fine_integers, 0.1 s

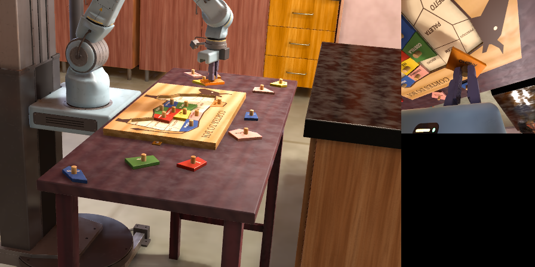R 495 -3 100, 0 1 -100, 30 95 0, 11. Base. Camera 846 -1803 575, -20 92 -35, 97 23 5
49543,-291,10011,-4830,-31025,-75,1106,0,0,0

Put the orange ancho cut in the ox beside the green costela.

48995,-4121,9724,-44,-31392,-84,836,-1,1,-1
